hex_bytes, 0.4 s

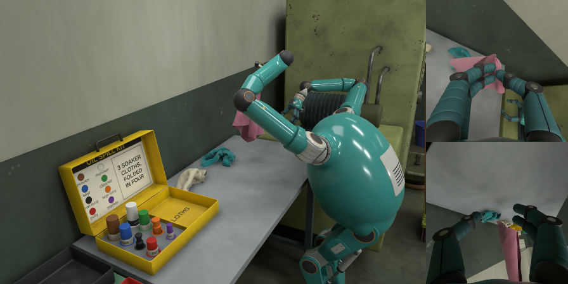R 381 624 1832, -55 77 -32, 47 -3 -88, 55, tips 0 -37 145, 12 36 146, -12 36 147. L 185 350 1634, -50 57 65, 37 -53 76, 0, tips 0 6 141, 12 -10 145, -12 -10 145. Base. Camera 1643, -2 37 93, 100 6 0

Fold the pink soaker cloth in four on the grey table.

8008008008008008008E9800800800800800800800800800800800800800800800FFF800800800800800800800800800800800800
